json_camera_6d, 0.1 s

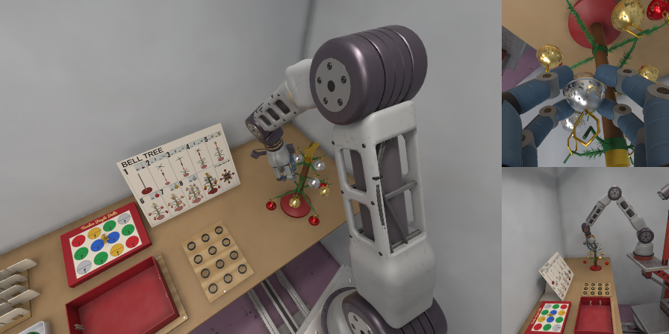R 131 21 858, 39 59 70, 10 -79 61, 19, tips 18 -18 146, 18 17 146, -18 17 146, -18 -18 146. Base. Camera 939, 0 -63 -78
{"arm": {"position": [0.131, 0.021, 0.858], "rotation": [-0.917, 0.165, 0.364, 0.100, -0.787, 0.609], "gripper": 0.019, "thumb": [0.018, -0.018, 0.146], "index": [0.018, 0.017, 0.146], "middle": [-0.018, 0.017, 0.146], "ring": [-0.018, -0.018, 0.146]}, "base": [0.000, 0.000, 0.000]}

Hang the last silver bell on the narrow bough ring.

{"arm": {"position": [0.139, 0.025, 0.867], "rotation": [-0.916, 0.166, 0.365, 0.100, -0.787, 0.609], "gripper": 0.004, "thumb": [0.018, -0.015, 0.145], "index": [0.018, 0.011, 0.144], "middle": [-0.018, 0.012, 0.144], "ring": [-0.018, -0.013, 0.144]}, "base": [0.000, 0.000, 0.000]}
